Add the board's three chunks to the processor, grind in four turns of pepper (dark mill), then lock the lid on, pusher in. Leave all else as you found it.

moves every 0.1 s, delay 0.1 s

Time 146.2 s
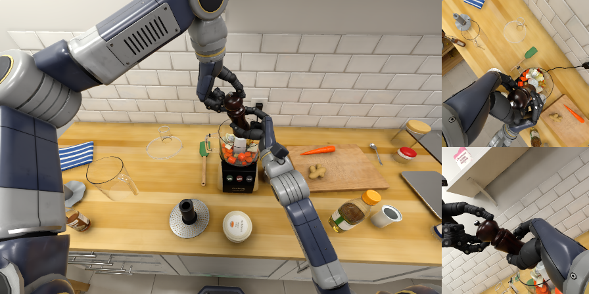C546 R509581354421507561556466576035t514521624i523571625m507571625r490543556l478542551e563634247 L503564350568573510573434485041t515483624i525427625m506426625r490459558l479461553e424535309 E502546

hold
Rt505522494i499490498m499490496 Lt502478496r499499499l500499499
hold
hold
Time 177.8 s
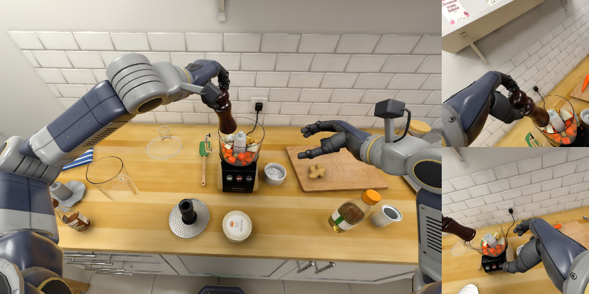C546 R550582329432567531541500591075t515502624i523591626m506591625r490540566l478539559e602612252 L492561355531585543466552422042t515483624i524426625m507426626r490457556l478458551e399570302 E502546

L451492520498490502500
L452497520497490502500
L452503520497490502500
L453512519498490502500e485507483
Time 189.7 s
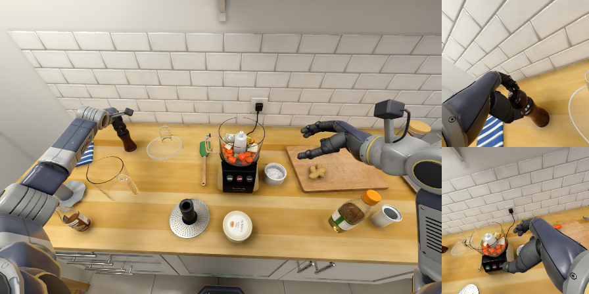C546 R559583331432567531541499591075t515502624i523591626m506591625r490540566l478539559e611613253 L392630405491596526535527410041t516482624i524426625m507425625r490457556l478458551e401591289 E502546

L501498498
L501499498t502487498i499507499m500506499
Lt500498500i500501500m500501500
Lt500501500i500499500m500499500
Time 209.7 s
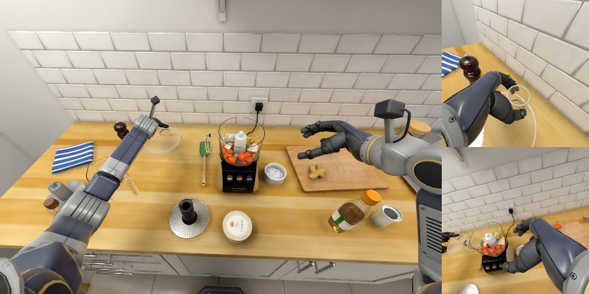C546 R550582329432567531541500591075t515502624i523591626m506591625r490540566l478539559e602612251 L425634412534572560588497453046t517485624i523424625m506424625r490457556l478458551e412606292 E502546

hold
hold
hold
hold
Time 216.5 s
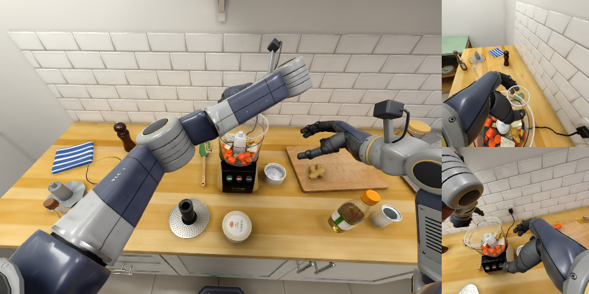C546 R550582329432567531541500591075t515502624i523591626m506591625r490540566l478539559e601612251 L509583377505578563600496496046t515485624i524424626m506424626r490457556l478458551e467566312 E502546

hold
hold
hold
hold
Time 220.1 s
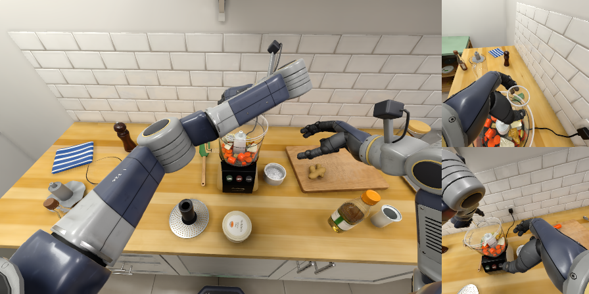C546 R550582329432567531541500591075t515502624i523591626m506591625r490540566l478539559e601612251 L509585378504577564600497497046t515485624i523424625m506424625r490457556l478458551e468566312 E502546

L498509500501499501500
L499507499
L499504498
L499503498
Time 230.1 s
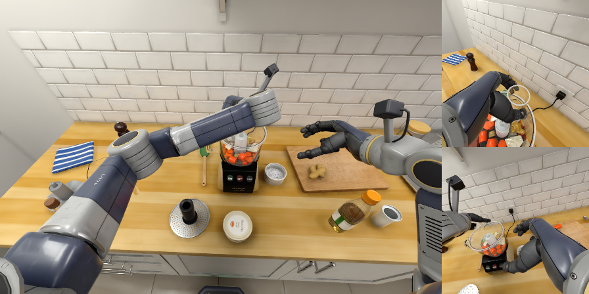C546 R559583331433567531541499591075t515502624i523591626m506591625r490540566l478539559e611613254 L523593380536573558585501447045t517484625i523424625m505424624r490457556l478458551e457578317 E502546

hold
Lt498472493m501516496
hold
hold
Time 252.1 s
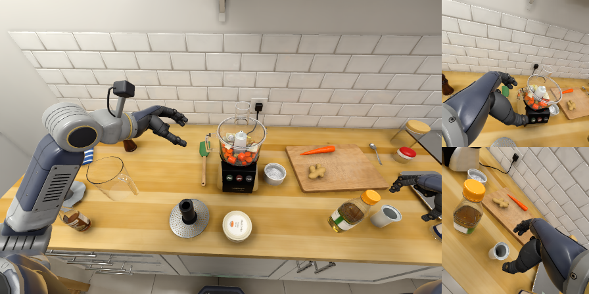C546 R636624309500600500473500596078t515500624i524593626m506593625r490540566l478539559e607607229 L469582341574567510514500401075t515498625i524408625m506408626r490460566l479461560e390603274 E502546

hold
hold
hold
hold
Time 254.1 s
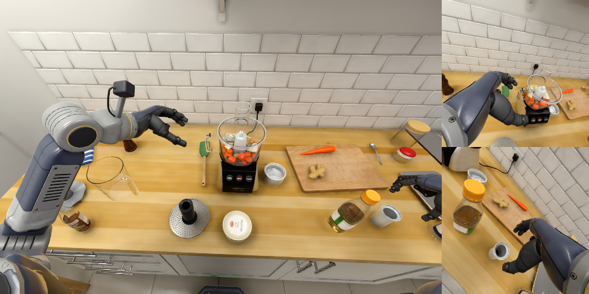C546 R636624309500600500473500596078t515500624i524593626m506593625r490540566l478539559e607607229 L469582341574567510514500401075t515498625i524408625m506408626r490460566l479461560e390603274 E502546

hold
hold
hold
hold
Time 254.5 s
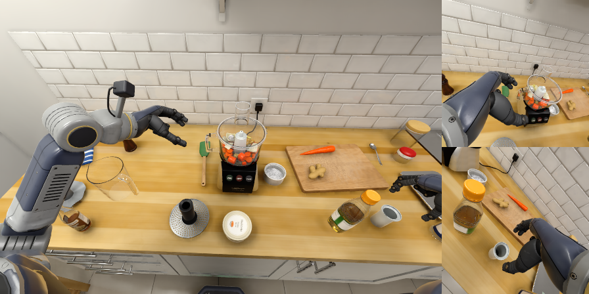C546 R636624309500600500473500596078t515500624i524593626m506593625r490540566l478539559e607607229 L469582341574567510514500401075t515498625i524408625m506408626r490460566l479461560e390603274 E502546

hold
hold
hold
hold
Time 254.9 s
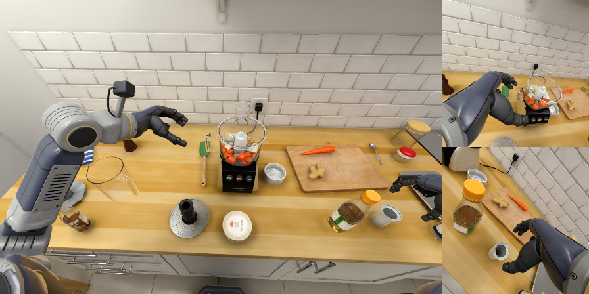C546 R636624309500600500473500596078t515500624i524593626m506593625r490540566l478539559e607607229 L469582341574567510514500401075t515498625i524408625m506408626r490460566l479461560e390603274 E502546

hold
hold
hold
hold
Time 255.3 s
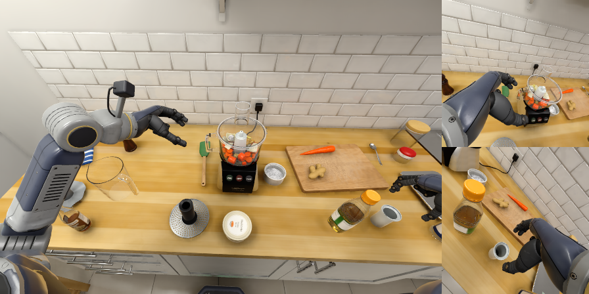C546 R636624309500600500473500596078t515500624i524593626m506593625r490540566l478539559e607607229 L469582341574567510514500401075t515498625i524408625m506408626r490460566l479461560e390603274 E502546

hold
hold
hold
hold
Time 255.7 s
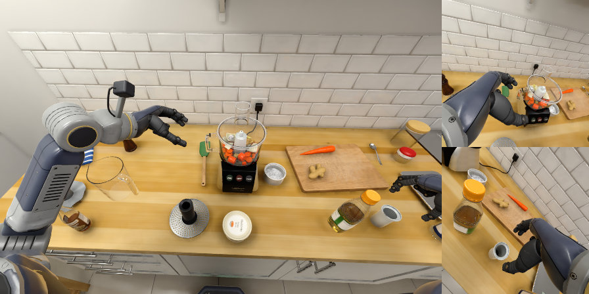C546 R636624309500600500473500596078t515500624i524593626m506593625r490540566l478539559e607607229 L469582341574567510514500401075t515498625i524408625m506408626r490460566l479461560e390603274 E502546

hold
hold
hold
hold
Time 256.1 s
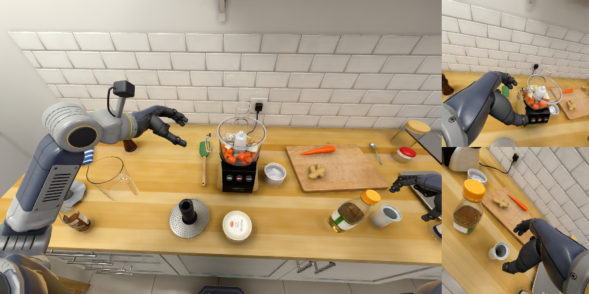C546 R636624309500600500473500596078t515500624i524593626m506593625r490540566l478539559e607607229 L469582341574567510514500401075t515498625i524408625m506408626r490460566l479461560e390603274 E502546

hold
hold
hold
hold
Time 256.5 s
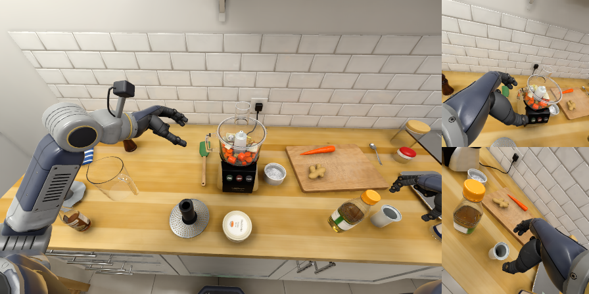C546 R636624309500600500473500596078t515500624i524593626m506593625r490540566l478539559e607607229 L469582341574567510514500401075t515498625i524408625m506408626r490460566l479461560e390603274 E502546

hold
hold
hold
hold
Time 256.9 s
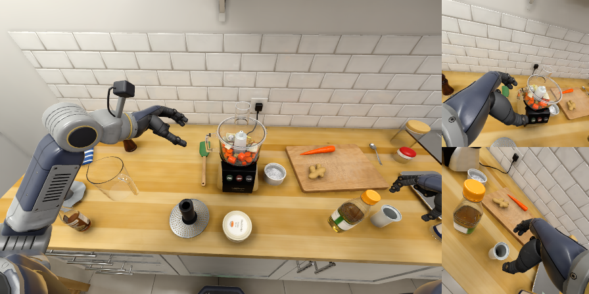C546 R636624309500600500473500596078t515500624i524593626m506593625r490540566l478539559e607607229 L469582341574567510514500401075t515498625i524408625m506408626r490460566l479461560e390603274 E502546

hold
hold
hold
hold
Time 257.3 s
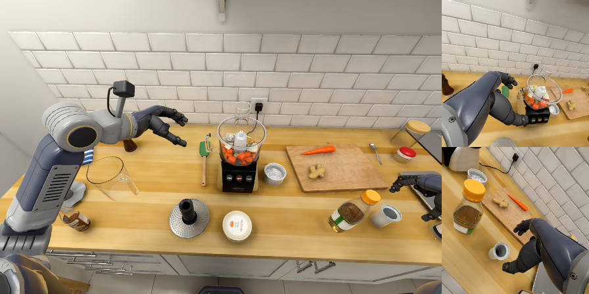C546 R636624309500600500473500596078t515500624i524593626m506593625r490540566l478539559e607607229 L469582341574567510514500401075t515498625i524408625m506408626r490460566l479461560e390603274 E502546

hold
hold
hold
hold
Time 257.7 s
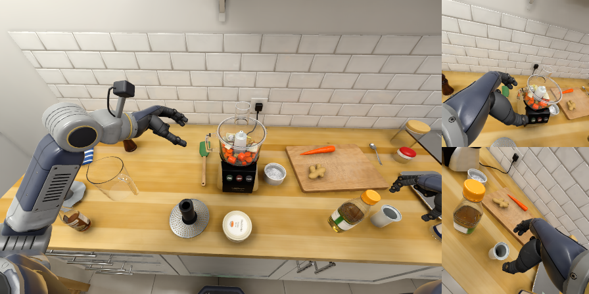C546 R636624309500600500473500596078t515500624i524593626m506593625r490540566l478539559e607607229 L469582341574567510514500401075t515498625i524408625m506408626r490460566l479461560e390603274 E502546

hold
hold
hold
hold
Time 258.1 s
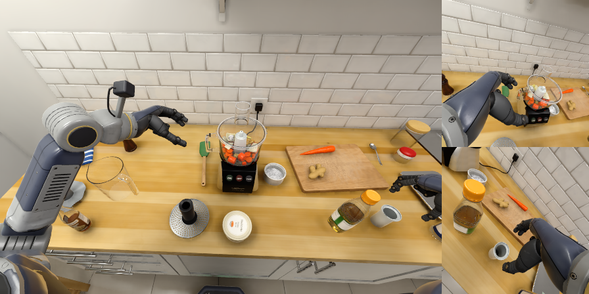C546 R636624309500600500473500596078t515500624i524593626m506593625r490540566l478539559e607607229 L469582341574567510514500401075t515498625i524408625m506408626r490460566l479461560e390603274 E502546

hold
hold
hold
hold
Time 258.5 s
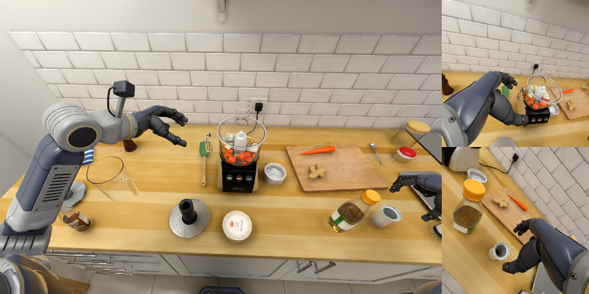C546 R636624309500600500473500596078t515500624i524593626m506593625r490540566l478539559e607607229 L469582341574567510514500401075t515498625i524408625m506408626r490460566l479461560e390603274 E502546

hold
hold
hold
hold
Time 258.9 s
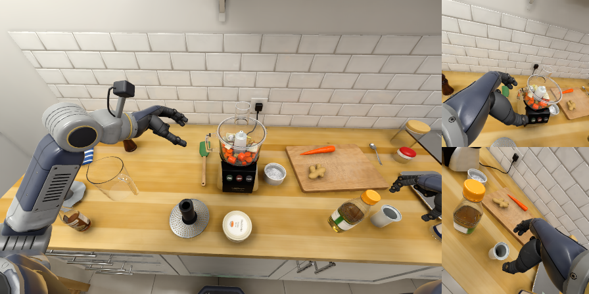C546 R636624309500600500473500596078t515500624i524593626m506593625r490540566l478539559e607607229 L469582341574567510514500401075t515498625i524408625m506408626r490460566l479461560e390603274 E502546

hold
hold
hold
hold
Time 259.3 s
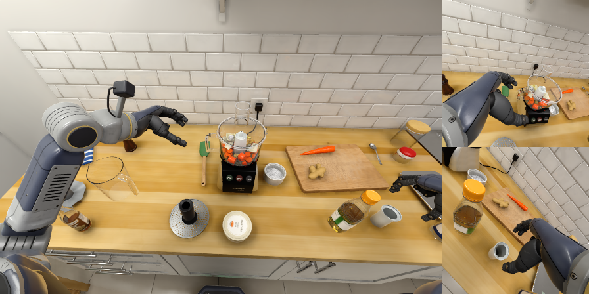C546 R636624309500600500473500596078t515500624i524593626m506593625r490540566l478539559e607607229 L469582341574567510514500401075t515498625i524408625m506408626r490460566l479461560e390603274 E502546

hold
hold
hold
hold
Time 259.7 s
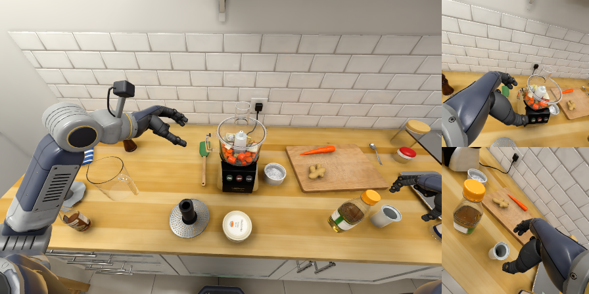C546 R636624309500600500473500596078t515500624i524593626m506593625r490540566l478539559e607607229 L469582341574567510514500401075t515498625i524408625m506408626r490460566l479461560e390603274 E502546

hold
hold
hold
hold
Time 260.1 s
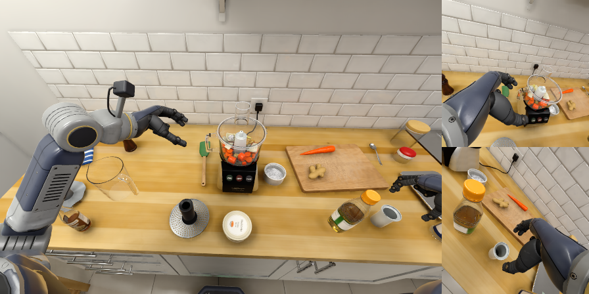C546 R636624309500600500473500596078t515500624i524593626m506593625r490540566l478539559e607607229 L469582341574567510514500401075t515498625i524408625m506408626r490460566l479461560e390603274 E502546

hold
hold
hold
hold
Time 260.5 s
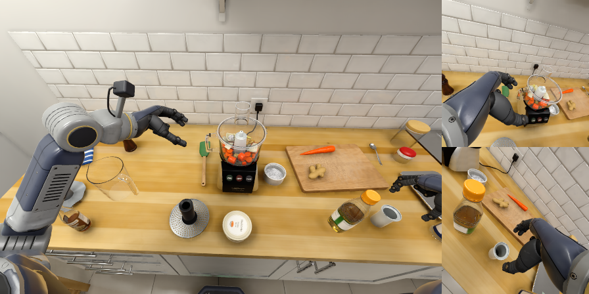C546 R636624309500600500473500596078t515500624i524593626m506593625r490540566l478539559e607607229 L469582341574567510514500401075t515498625i524408625m506408626r490460566l479461560e390603274 E502546

hold
hold
hold
hold
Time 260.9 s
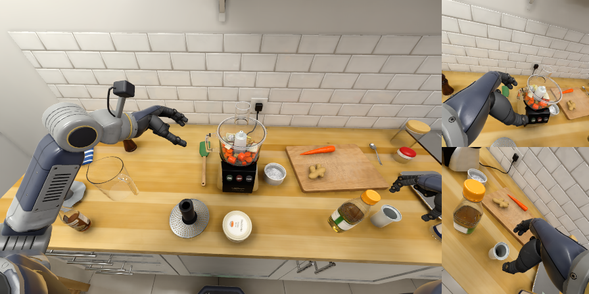C546 R636624309500600500473500596078t515500624i524593626m506593625r490540566l478539559e607607229 L469582341574567510514500401075t515498625i524408625m506408626r490460566l479461560e390603274 E502546

hold
hold
hold
hold
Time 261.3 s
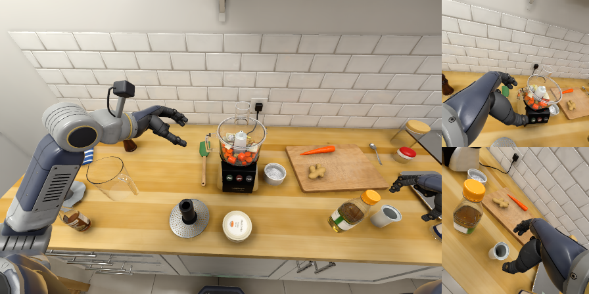C546 R636624309500600500473500596078t515500624i524593626m506593625r490540566l478539559e607607229 L469582341574567510514500401075t515498625i524408625m506408626r490460566l479461560e390603274 E502546

hold
hold
hold
hold
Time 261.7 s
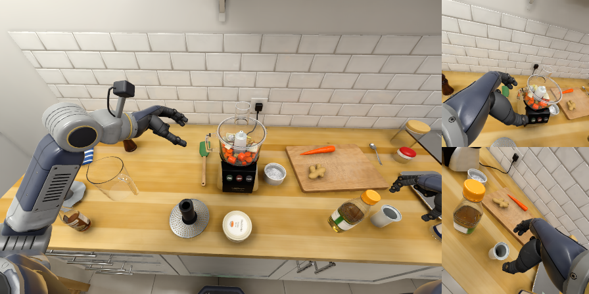C546 R636624309500600500473500596078t515500624i524593626m506593625r490540566l478539559e607607229 L469582341574567510514500401075t515498625i524408625m506408626r490460566l479461560e390603274 E502546

hold
hold
hold
hold
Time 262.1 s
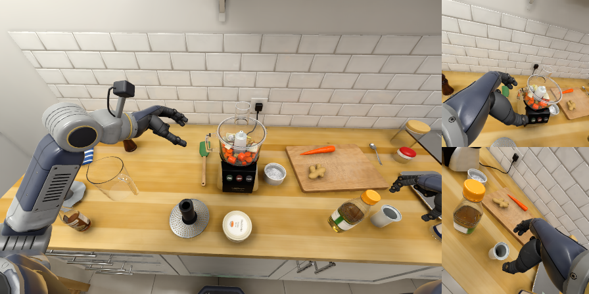C546 R636624309500600500473500596078t515500624i524593626m506593625r490540566l478539559e607607229 L469582341574567510514500401075t515498625i524408625m506408626r490460566l479461560e390603274 E502546

hold
R500510500
R500521501t500503500i500497500m500497500
R500527501t500504500i500499500m500498500
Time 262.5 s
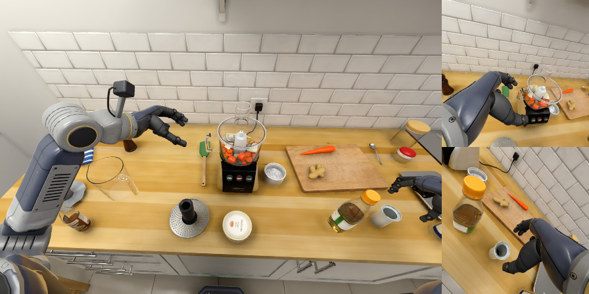C546 R636628310500600500473500596078t515500624i524593626m506593625r490540566l478539559e607607229 L469582341574567510514500401075t515498625i524408625m506408626r490460566l479461560e390603274 E502546

R500527501t500502500i500498500m500498500
R500524500t500504500m500498500
R499520500t499500500m500499500
R499518499t500499500
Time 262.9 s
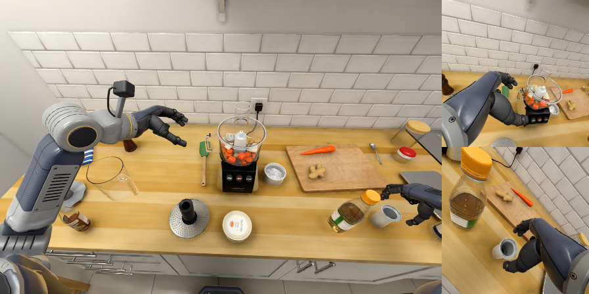C546 R637639310500600500473500596071t515505624i523591626m506590625r490540566l478539559e603612229 L469582341574567510514500401075t515498625i524408625m506408626r490460566l479461560e390603274 E502546

R499515499e496504498
R499509499
hold
hold
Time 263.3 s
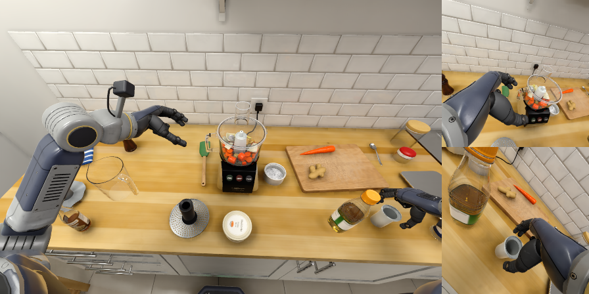C546 R636644310500600500473500596072t515503624i523591626m506590625r490540566l478539559e601614229 L469582341574567510514500401075t515498625i524408625m506408626r490460566l479461560e390603274 E502546

Rt500504500i500497500m500496500
Rt500512500i500489500m500488500
Rt500512500i500489500m500488500
Rt500511500i500489500m500489500
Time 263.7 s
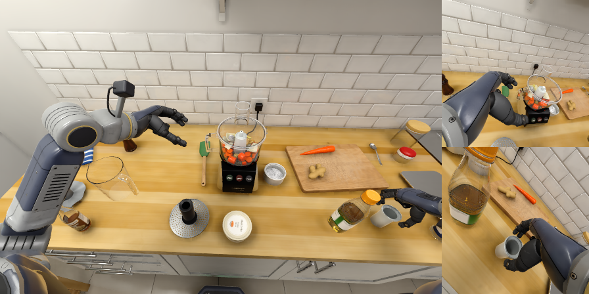C546 R636644310500600500473500596057t515511624i523584626m506582625r490540566l478539559e601614229 L469582341574567510514500401075t515498625i524408625m506408626r490460566l479461560e390603274 E502546

Rt500498500i500495500m500499500
Rt500499500i500500499m500499500
Rt500506499i500499499m500497499r500500499
Rt501513499i500495500m500495499r500500497l501501498
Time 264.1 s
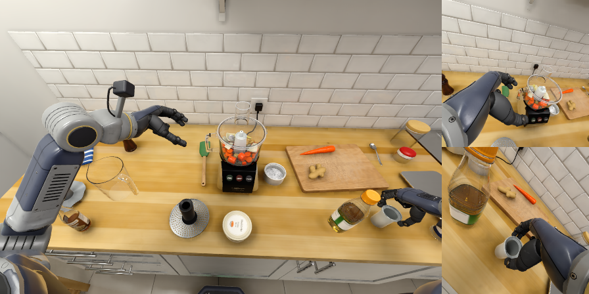C546 R636644310500600500473500596052t515511625i524578625m506579626r490540566l478539559e601614229 L469582341574567510514500401075t515498625i524408625m506408626r490460566l479461560e390603274 E502546

R500498499t501515498i500493499m500493498
R500490499r500500497l501501497
R499481499t500515498i499492499m500491498r500500497
R499475499l500500498
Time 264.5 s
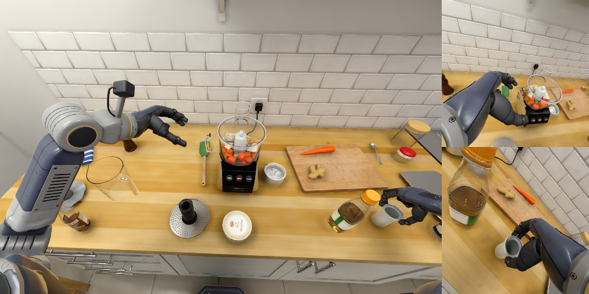C546 R637642310500600500474500596049t516514624i524577625m506579625r490540562l479540556e601613229 L469582341574567510514500401075t515498625i524408625m506408626r490460566l479461560e390603274 E502546

R499473499r500500497l500500498
R499475499l500500498
R499479499r500501497l500501498
R499488499
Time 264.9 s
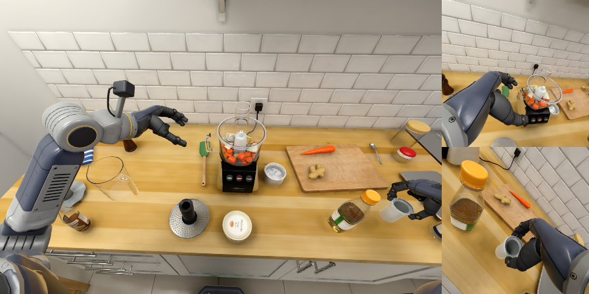C546 R637631310500600500473500596049t515514624i524577625m506578625r490540559l479540554e605610229 L469582341574567510514500401075t515498625i524408625m506408626r490460566l479461560e390603274 E502546

Rt501515498r500501498l500501498
hold
hold
Rr500501499
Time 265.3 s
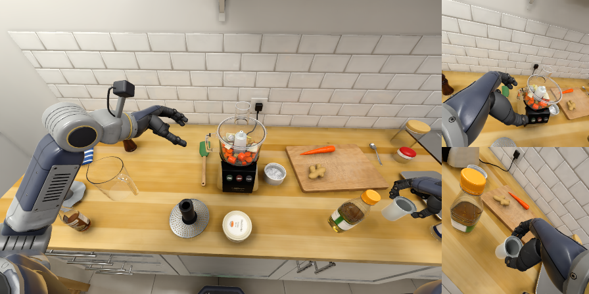C546 R637629310500600500473500596049t515514624i524577625m506578625r490541557l478541552e606609230 L469582341574567510514500401075t515498625i524408625m506408626r490460566l479461560e390603274 E502546

hold
hold
hold
hold
